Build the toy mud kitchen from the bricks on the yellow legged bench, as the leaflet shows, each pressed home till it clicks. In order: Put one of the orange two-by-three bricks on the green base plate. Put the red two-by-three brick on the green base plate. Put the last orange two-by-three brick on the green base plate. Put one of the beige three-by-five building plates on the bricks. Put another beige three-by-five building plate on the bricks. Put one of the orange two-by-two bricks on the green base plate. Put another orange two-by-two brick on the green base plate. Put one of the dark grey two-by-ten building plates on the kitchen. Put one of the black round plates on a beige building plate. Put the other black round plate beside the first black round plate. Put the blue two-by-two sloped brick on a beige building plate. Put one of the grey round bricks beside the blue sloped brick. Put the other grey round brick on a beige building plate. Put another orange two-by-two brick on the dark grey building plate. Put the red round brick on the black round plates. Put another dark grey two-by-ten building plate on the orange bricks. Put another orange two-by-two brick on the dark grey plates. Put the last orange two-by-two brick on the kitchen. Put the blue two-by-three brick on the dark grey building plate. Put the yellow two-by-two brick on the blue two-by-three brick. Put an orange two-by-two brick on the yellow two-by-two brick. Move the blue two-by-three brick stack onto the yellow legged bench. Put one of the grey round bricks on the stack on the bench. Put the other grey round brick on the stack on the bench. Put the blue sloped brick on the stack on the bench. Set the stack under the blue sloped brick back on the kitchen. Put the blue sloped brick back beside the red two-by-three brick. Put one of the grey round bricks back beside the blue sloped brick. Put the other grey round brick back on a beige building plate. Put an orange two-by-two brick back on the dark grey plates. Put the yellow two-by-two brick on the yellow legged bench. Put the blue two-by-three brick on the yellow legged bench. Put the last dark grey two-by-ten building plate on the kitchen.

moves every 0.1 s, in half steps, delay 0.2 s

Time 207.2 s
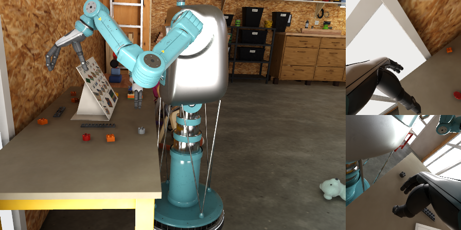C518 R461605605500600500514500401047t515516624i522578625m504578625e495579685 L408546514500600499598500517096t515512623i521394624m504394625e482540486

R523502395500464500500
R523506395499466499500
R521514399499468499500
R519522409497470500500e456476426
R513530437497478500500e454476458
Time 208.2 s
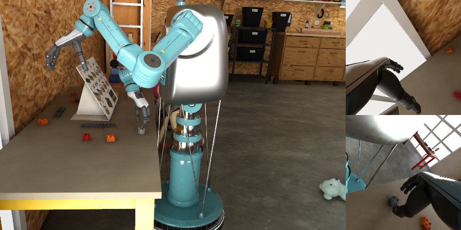C518 R470612565499600500557500418047t515516624i522578625m504578625e471573651 L408546514500600500598500517096t515512623i521394624m504394625e482540486

R500502500
R500510500
R501522499e491498502
R501532499e484494506
R500534500t501503500i500498500m500497500e481492506
R501528501t501509500i500492500m500492500e486492505
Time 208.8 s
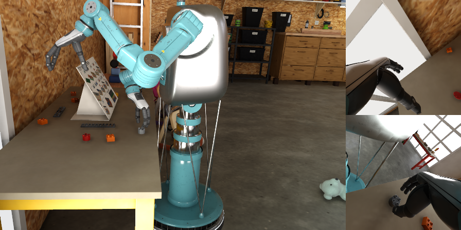C518 R470615565500600500557500418047t515516624i522578625m504578625e471574652 L408546514500600500598500517096t515512623i521394624m504394625e482540486

R500520500t500512500i500488500m500488500e487494504
R500510500t500511500i500489500m500488500
Rt500509500i500490500m500493500
Rt500501500i499499500m500499500
R500502500t501510497i499495498m500497498
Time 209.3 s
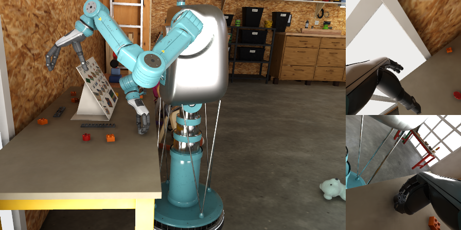C518 R470621565500600500557500418027t515526624i522568625m504568626e467572653 L408546514500600500598500517096t515512623i521394624m504394625e482540486

Rt502519494i499490496m500494497
R500498500t502521493i499487496m500493497
R500488500t502522493i499485496m500491497e487494501
R500474500e482490501
R500458500t501514496i500490497m501493498
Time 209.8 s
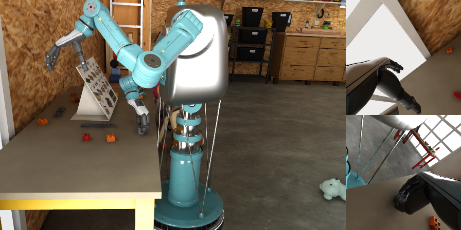C518 R470621565500600500557500418024t515527624i521567625m504567625e467572653 L408546514500600500598500517096t515512623i521394624m504394625e482540486

R500448500m501494498
R500454500501500499500
R500468500i499491498
R500484500
R500494500
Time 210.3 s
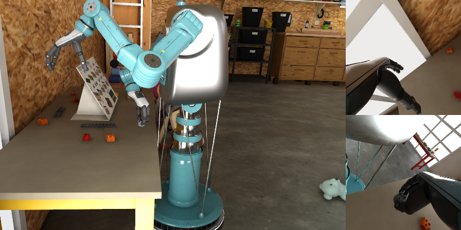C518 R470611565500600500557500418024t515527624i521566625m504566625e463570653 L408546514500600500598500517096t515512623i521394624m504394625e482540486

hold
hold
R493480498500504500500
R483458496500510500500
R472432493500516500500e468478497
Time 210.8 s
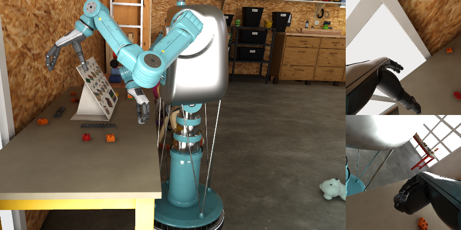C518 R470609565500600500557500418025t515527624i521566625m504566625e463569653 L408546514500600500598500517096t515512623i521394624m504394625e482540486

R465414491500520500500e448462496
R461404493500522500500e436446496
R461400493500524500500e434436496
R461398493500524500500e439432493
R459400494500522500500t500515496e461450484
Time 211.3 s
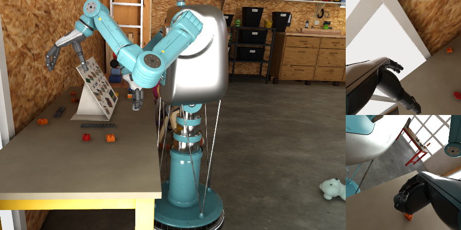C518 R463590564500600500544500410025t515527624i521566625m504566625e453561652 L408546514500600500598500517096t515512623i521394624m504394625e482540486

R457400501500522500500e475462485
R458402511499524499500t500516496i500490497
R456408529500524500500
R454420548500524500500t501519495i500488497m500493498
R457436569500522500500t501520494
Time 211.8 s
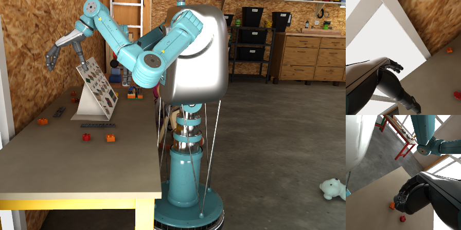C518 R452563563500600500524500403024t515527624i521566625m504566625e442548650 L408546514500600500598500517096t515512623i521394624m504394625e482540486

R461452585500522500500t502522493i499487496m500492497
R466470596501524499500
R470484603501524499500
R473494606501524499500m501491497
R476500607503522500500
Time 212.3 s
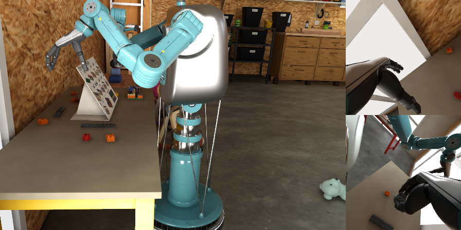C518 R441548582500600499503499400024t514527624i522566625m504567625e437543663 L408546514500600500598500517096t515512623i521394624m504394625e482540486

R477502608503522500500
R477502608500524500500
R477502608500524500500e543506597
R477502608501522499500
R476502607501522499500
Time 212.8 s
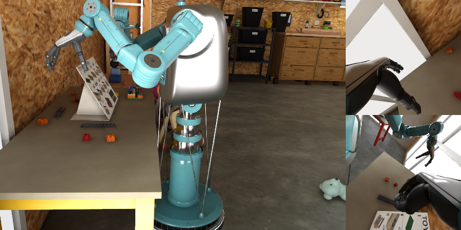C518 R435547611500600499481499402023t514528624i522565625m504567626e442544690 L408546514500600500598500517096t515512623i521394624m504394625e482540486

R476502607501524499500
R477502608501524499500
R477500608501524499500t502518495i499490497
R476500607501522501500t502514496i499493498m500492497e576478571
R477500605501522501500
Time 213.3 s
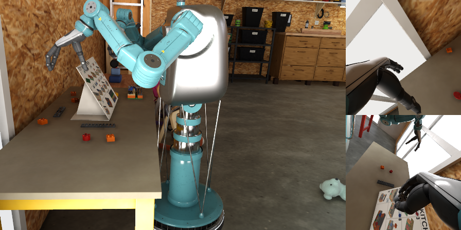C518 R428547639500600499460499408023t514528624i522565625m504567626e458542715 L408546514500600500598500517096t515512623i521394624m504394625e482540486

R477502605501524499500t502516496i499492498
R476502607501524499500t501515496i499493498
R476500607500524500500e566482534
R477500608501524501500i499491497e554498518
R477500608503524500500t501518495i499490497m501491497e542508507
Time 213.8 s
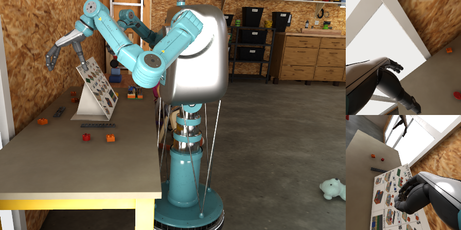C518 R422547667500600499442499419024t515527624i522565625m503567625e479535731 L408546514500600500598500517096t515512623i521394624m504394625e482540486

R476500607501524499500t501520494i499489497
R478504607501524499500t502521493i499488496m501490496
R481510607501524499500
R487522604503524500500
R496534602503524500500
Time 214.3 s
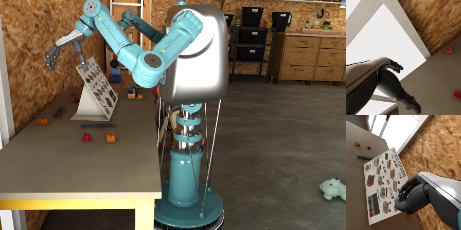C518 R416547696500600499426499433023t515528624i522565625m504567625e490536734 L408546514500600500598500517096t515512623i521394624m504394625e482540486

R507552591500524500500
R519568577500524500500
R533584557501524499500
R542592537501524499500
R547598522501524499500
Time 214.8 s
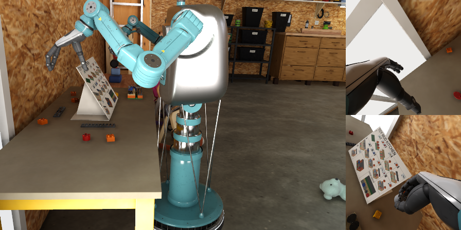C518 R417557721499600499413499451023t515528624i522564625m504567625e498545731 L408546514500600500598500517096t515512623i521394624m504394625e482540486

R546598515503524500500t501518495i498491497m501491497
R545600510500524500500t500514496i499493498m501492497
R542600507500522500500i499493498
R535600506500522500500
R527594505501520499500e541526456
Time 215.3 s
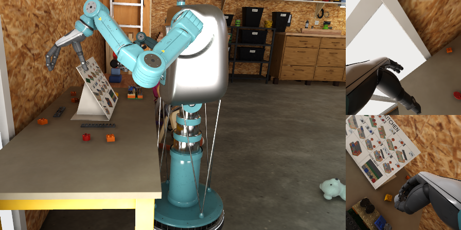C518 R428583728499600499404499471023t515527624i521565625m504567625e514559718 L408546514500600500598500517096t515512623i521394624m504394625e482540486

R515574502501514499500t500516496i499492498e525516471
R507550502500508500500t501518495i499490497m501491497
R503528500t500516495i499492497m501492497
R500512500t500515496i499493498
R500506500
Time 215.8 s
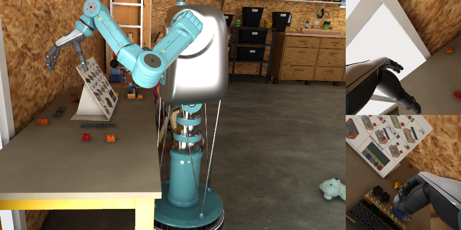C518 R434604729500600499401500485024t515527624i522565625m504567625e523566708 L408546514500600500598500517096t515512623i521394624m504394625e482540486

hold
hold
hold
R500504494506500500500
R500508492508500500500
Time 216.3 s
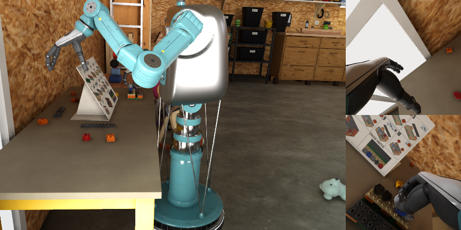C518 R435606729499600499401499486024t515527624i521565625m504567625e523566708 L408546514500600500598500517096t515512623i521394624m504394625e482540486

R500512494
R500514500503500500500
R501516501
R501514501
R500510500
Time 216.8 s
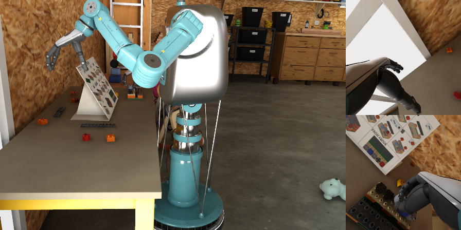C518 R435609728499600504401500486024t515527624i521565625m504567625e524567706 L408546514500600500598500517096t515512623i521394624m504394625e482540486

R500508500
R500506500
hold
hold
hold
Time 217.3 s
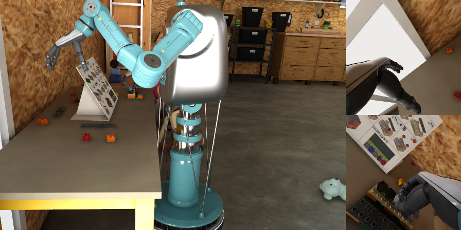C518 R435611728499600504401500486024t515527624i521565625m504567625e524567705 L408546514500600500598500517096t515512623i521394624m504394625e482540486

R500502500
R500504500
R500506500
R500506500
hold
R500504500
hold
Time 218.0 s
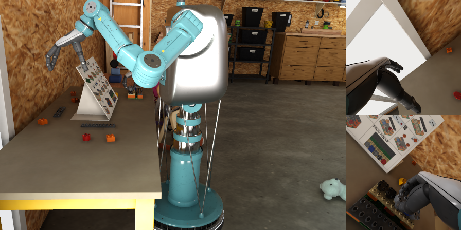C518 R435612728499600504401500486024t515527624i521565625m504567625e524568705 L408546514500600500598500517096t515512623i521394624m504394625e482540486

hold
R501502501t502519494i499491497m501491497
R503500500500502500500t502521494i499489497
R503502500t502522493m501490497
R501502501t501515496i499493498m500492497
hold
Rt501517495i499491498m500491497
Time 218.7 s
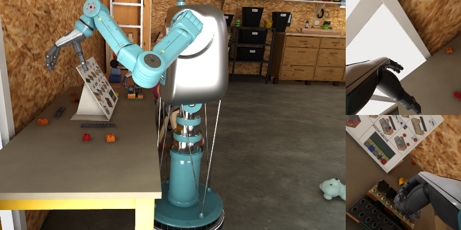C518 R435612728499600504401500486023t515528624i521565625m504567625e524568705 L408546514500600500598500517096t515512623i521394624m504394625e482540486

Rt502519494i499490497
Rt502522493i499488496m501490496
hold
R503502500
R503500500i499489497
hold
R500502500t502518495i499491498m501491497
Rt501514496i499493498m501492497
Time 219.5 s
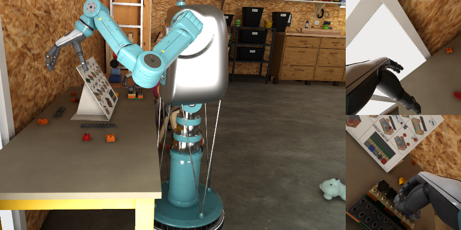C518 R435612729499600504401500486023t515527624i521565625m504567625e525568705 L408546514500600500598500517096t515512623i521394624m504394625e482540486

Rt501516496
Rt501518495i499491497m501491497
Rt502521494i499489497m501490497
Rt502522493
R500500500
R500496500i499489496m500490496
R500494500t501518494i499491497
R500490500t501514496i499493498m501492497
R500492500
R500496500t501515496
R500498500
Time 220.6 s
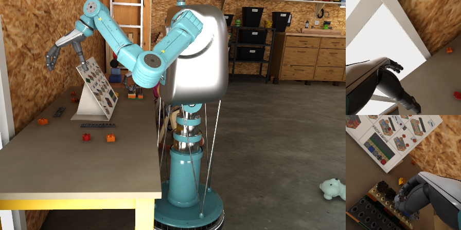C518 R436611729499600504401500486024t515527624i521565625m504567625e525567705 L408546514500600500598500517096t515512623i521394624m504394625e482540486

hold
hold
hold
R500504500
R501508501
hold
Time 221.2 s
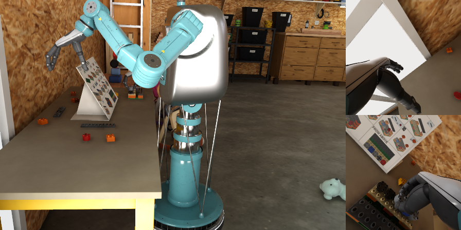C518 R436611729499600504401500486024t515527624i521565625m504567625e525567705 L408546514500600500598500517096t515512623i521394624m504394625e482540486

hold
R500502500
R500504500
R500506500
hold
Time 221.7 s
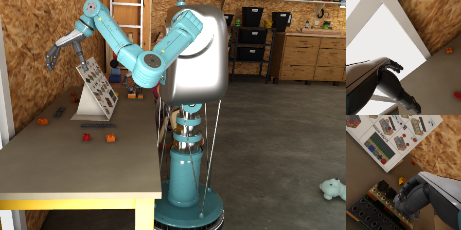C518 R436612729499600504401500486024t515527624i521565625m504567625e525567705 L408546514500600500598500517096t515512623i521394624m504394625e482540486

hold
Rm500492497
R503502500500502500500t501516495
Rt501519494i500491497m500491496
Rt501515496i500493498m501492497
hold
R500502500
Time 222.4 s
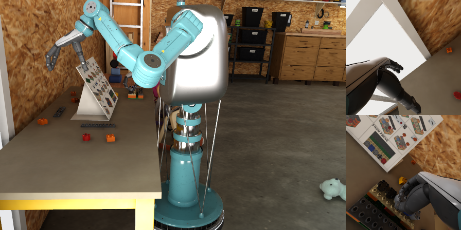C518 R436612729499600504401500487023t515527624i521565625m504567625e525568705 L408546514500600500598500517096t515512623i521394624m504394625e482540486

Rt501517495i499492498m501491497
Rt501519494i499490497m501490497
Rt502522493i499489496
Rm500489496
R503500500i499489497
R503502500
Rt501518495i499491498m501490497
Rt501514496i499494498m501492497
Rt501517496i499492498m501491497
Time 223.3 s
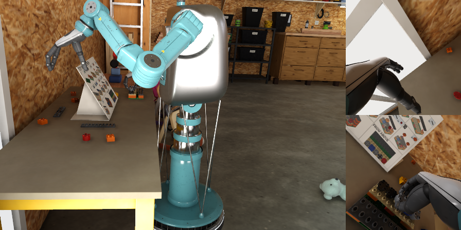C518 R436612729499600504401500487023t515528624i521565625m504567625e525567704 L408546514500600500598500517096t515512623i521394624m504394625e482540486

Rt501519494i499490497m501490496
Rt502522493i499489496m501489496
hold
R500500500i499489497
R500496500
R500492500t501518495i499491498m501490497
R500490500t500514496i499493498m501492497
R500492500
hold
Rt501515496
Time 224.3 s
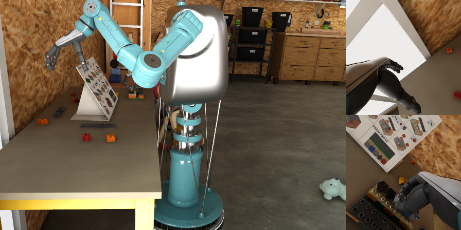C518 R436611729499600504401500487024t515527624i521565625m504567626e526567705 L408546514500600500598500517096t515512623i521394624m504394625e482540486

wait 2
R500502500500504500500
R500504500499506499500
R500506500
R500508500
R500506500
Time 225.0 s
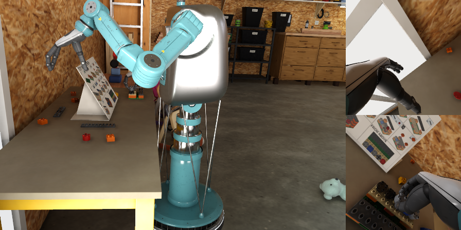C518 R436611729500600503401500490024t515527624i521565625m504567625e526567704 L408546514500600500598500517096t515512623i521394624m504394625e482540486

R500504500
hold
hold
R503502500
R503500500
R503500500500502500500
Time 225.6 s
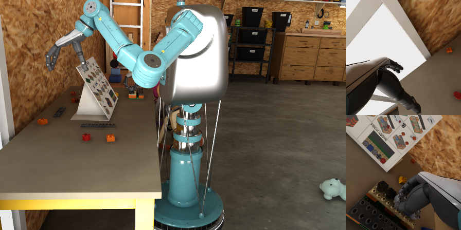C518 R436612729500600503401500490024t515527624i521565625m504567625e525568704 L408546514500600500598500517096t515512623i521394624m504394625e482540486

R501502501i500494498m500492497
R500502500
hold
hold
R503500500t502515496
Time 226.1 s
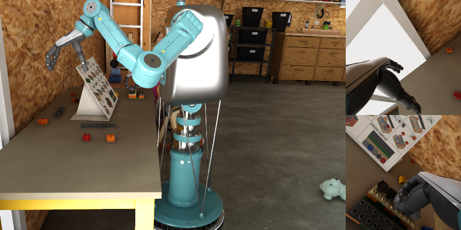C518 R437612729500600503400500491024t515527624i522565625m504567625e526568704 L408546514500600500598500517096t515512623i521394624m504394625e482540486

hold
hold
R500502500
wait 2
R500498500t502519495i499492498m501491497
R500496500t502521493i499490497m501490496
R500492500t502519495i499491498
R500490500t501515496i499494498m500491497
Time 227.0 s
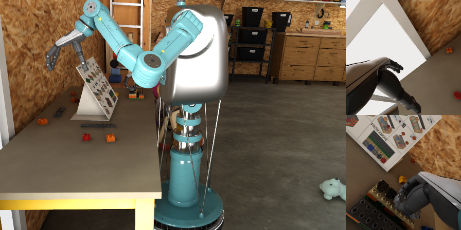C518 R437612729500600503400500491023t515528624i522565625m504567625e526568704 L408546514500600500598500517096t515512623i521394624m504394625e482540486

R500492500
hold
R500498500
hold
hold
hold
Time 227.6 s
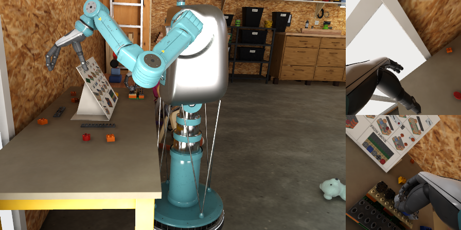C518 R437611729500600503400500491024t515527624i521565625m504567625e526567704 L408546514500600500598500517096t515512623i521394624m504394625e482540486

R500504500500498500500
R501508501503496500500
R501508501503496500500
R500504500
R500502500
R500504500
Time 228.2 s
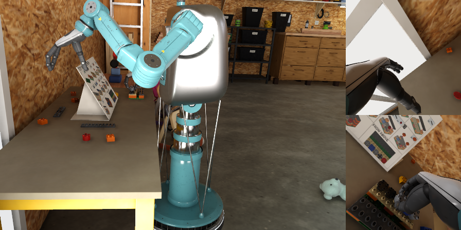C518 R437612729500600504401500489024t515527624i521565625m504567625e527567704 L408546514500600500598500517096t515512623i521394624m504394625e482540486

hold
R500504500
R500504500
hold
Rt500517495i499492498
Rt501520494i499491498m501490497
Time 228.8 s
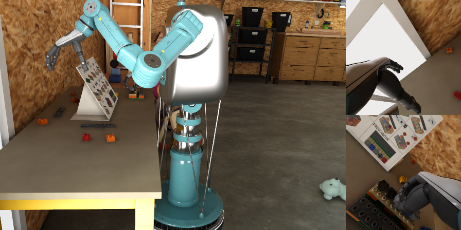C518 R437612729500600505401500489024t515527624i521565625m504567625e526567704 L408546514500600500598500517096t515512623i521394624m504394625e482540486

Rt501522493i499489497m501489496
R501502499
R503502500
R503502500
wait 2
R503502500
R504500499499502499500
R503502500
Rt500518494i499492498m501490496
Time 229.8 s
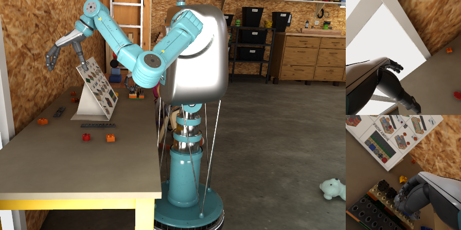C518 R438612729500600505401500489023t515528624i521565625m504567625e527567704 L408546514500600500598500517096t515512623i521394624m504394625e482540486

R500502500t500516495i499493498m501491496
Rt500518495i499492498m501490497
Rt501520493i499490497m501489496
Rt501522493i499489497
hold
R500500500t501521493
R500496500
R500494500t500518494i500491497m501490496
R500490500t500514496i500494498m501491497
hold
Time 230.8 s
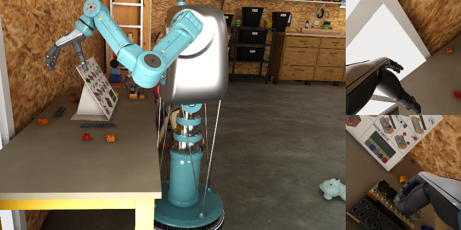C518 R438612729500600504401501489023t515528624i521565625m504567625e527567704 L408546514500600500598500517096t515512623i521394624m504394625e482540486

R499494501m500491497
hold
hold
hold
R500504500t501518495i499492498m501490496
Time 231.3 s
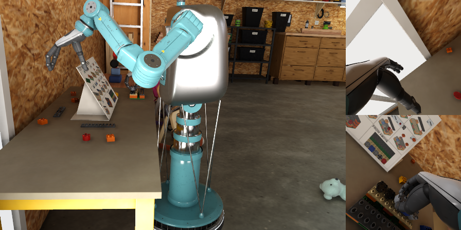C518 R438611729500600504401501489024t514527624i522565625m504567625e527567704 L408546514500600500598500517096t515512623i521394624m504394625e482540486

R500508500t501519494
R500510500i499491498
R500508500
R500506500t502519494
R501506499
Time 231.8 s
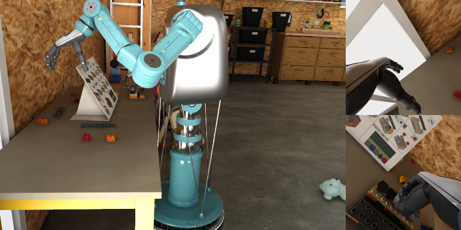C518 R438612729500600504401501489023t514527624i522565625m504567625e527567704 L408546514500600500598500517096t515512623i521394624m504394625e482540486

R501510499t502521494i499490497m500489496
R500516500t502524492i499488496m500488496
R500522500t502526490i499487495m500487495
R501524501t502528490i499486495m501487495
hold
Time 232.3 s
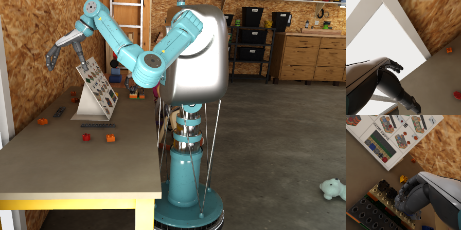C518 R438613729500600504401500489023t515527624i521564625m504567625e527567704 L409546514500600500598500517096t515512623i521394624m504394625e482540486

R503520500t503528490i499486495m501490497
hold
hold
R501510499t501514497i499493498m500495499 L508516512500510500500t500495501i500505501m500506500
R501502499t500499500i500499500m500499500 L519536521500524500500t500489501i500511501m500511500
R501502499i500501500m500501500 L531558528500538500500t500489501i500512501m500512500
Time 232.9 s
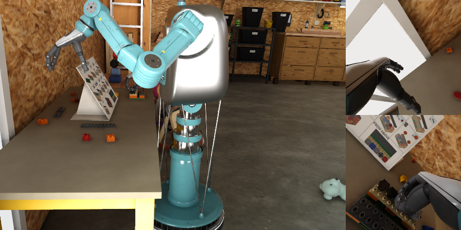C518 R438614729499600504401500490022t515527624i522563624m504566625e527567704 L409546514500600500599500517096t515512623i521395624m504394625e482540486

R503502500500500500500t500499500i500501500m500501500 L542572534500548500500t500487500i500512500m500512500
Rt500499500i500502500m500502500 L549584539500554500500t500488500i500511500m500512500
Rt500498500i500503500m500502500 L552588542500558500500t500488500i500511500m500512500
Rt500494500i500508501m501506500 L551588543501558499500t500498500i500501500m500503500
R500498500t500495500i500508501m501506500 L551588543501558499500t500490500i500505500m500502500
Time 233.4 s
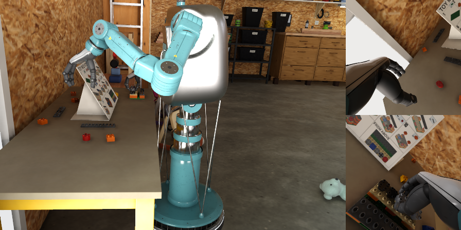C518 R438614729500600504401500489028t515524624i522566625m503569625e527567704 L419564522500600499597500477065t515493624i521414626m504413625e497545483

R500480500m500504500e497500500 L549590542500556500500t500499500i500502500m500502500
R499456499m500501500 L548590540500556500500t500496500i500504500m500505500
R496432484i499501500 L546592539501558499500t500498500i500503500m500505500
R496420466499502499500 L542594534501558499500t500488498i500508499m500503499
R491430437499504499500 L537596528500556500500t500499500i500502500m500502500e502530520
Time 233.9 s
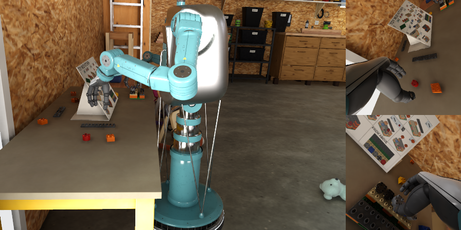C518 R438607728500600504401500490040t515519624i522574625m504574625e527567704 L432588534500600500572500431053t515487625i521419626m504419625e510548483

R487448414 L530592524500552500500e493534525
R473452408497504500500 L518574516500538500500
R460448415 L507552507500522500500t500502500
R448440426497502500500 L501528501500510500500
R441434435497502500500e406510516
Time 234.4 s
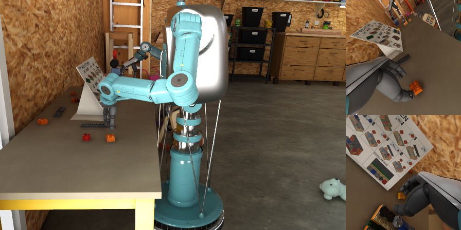C518 R434591709500600503400500493040t515519624i521574625m504574625e525568704 L440610540500600500537500407048t515484624i521422626m504422625e510555487

R436430442499504501500
R433430448499504501500
R433428453
R433426456497502500500
R431424455497502500500e384450522
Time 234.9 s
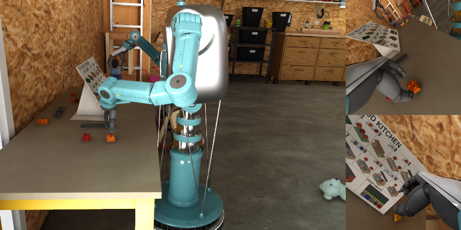C518 R417573693500600502400500496040t515519624i521574625m504574625e500569708 L440612540500600500534500406048t515485624i521422626m504422625e510556489

R431426455497504500500e394428535
R434428458e407416534
R437432460499502501500e417418522
R449446468497502503500e439434510
R464464476e460454504
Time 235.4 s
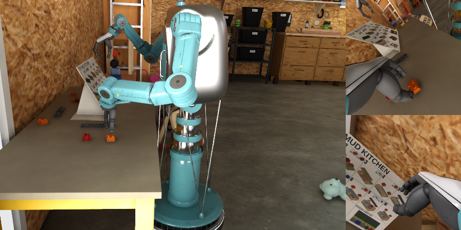C518 R400554682501600502400501498040t515519624i521574625m504574625e470554715 L440612540500600500534500406048t515485624i521422626m504422625e510556489

R482482486e480476502
R494494497499500501500
hold
hold
L500512500
